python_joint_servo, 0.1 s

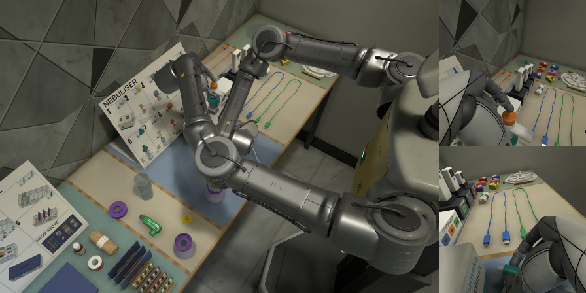R joints 82 29 -121 88 -109 91 46, 547 -273 853, 56 -36 -74, -58 -81 -4, 2, tips 17 37 122, 19 62 123, 7 48 68, -11 46 61. L joints 82 8 -60 53 113 -60 -1, 640 -244 1082, -56 -29 -78, -46 89 0, 38, tips 13 -14 134, 16 -89 136, 7 -47 80, -11 -44 72. Torso joints 805. Base. Camera 331 572 1915, 19 -56 -81, -94 -35 2
right.servo_j([1.439, 0.514, -2.109, 1.541, -1.903, 1.583, 0.796])
right.gripper.move(0.002)
right.move_thumb(0.017, 0.037, 0.122)
right.move_index(0.019, 0.062, 0.123)
right.move_middle(0.007, 0.048, 0.068)
right.move_ring(-0.011, 0.046, 0.061)
left.servo_j([1.440, 0.137, -1.041, 0.927, 1.972, -1.046, -0.015])
left.gripper.move(0.038)
left.move_thumb(0.013, -0.014, 0.134)
left.move_index(0.016, -0.089, 0.136)
left.move_middle(0.007, -0.047, 0.080)
left.move_ring(-0.011, -0.044, 0.072)
torso.move(0.805)
base.move(0.000, 0.000, 0.000)

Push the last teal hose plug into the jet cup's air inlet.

right.servo_j([1.507, 0.598, -2.103, 1.693, -1.967, 1.530, 0.826])
right.gripper.move(0.000)
right.move_thumb(0.018, 0.044, 0.120)
right.move_index(0.020, 0.056, 0.120)
right.move_middle(0.007, 0.047, 0.069)
left.servo_j([1.440, 0.136, -1.042, 0.926, 1.971, -1.046, -0.016])
left.move_thumb(0.013, -0.013, 0.134)
left.move_index(0.016, -0.088, 0.135)
left.move_middle(0.007, -0.047, 0.081)
